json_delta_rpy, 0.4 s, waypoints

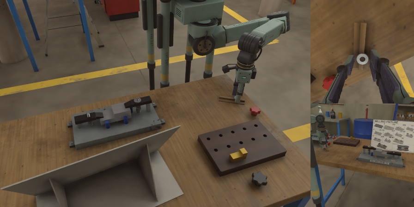R 523 29 31, 0 0 -100, -84 54 0, 36. Base. Camera 1218 -601 731, -72 26 -65, 36 93 -2

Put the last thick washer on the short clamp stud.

{"arm": {"position": {"x": 0.1, "y": 0.0, "z": 0.3}, "grip": 0.13}, "base": {"forward": -0.1, "left": -0.1, "turn_left": 0.0}}
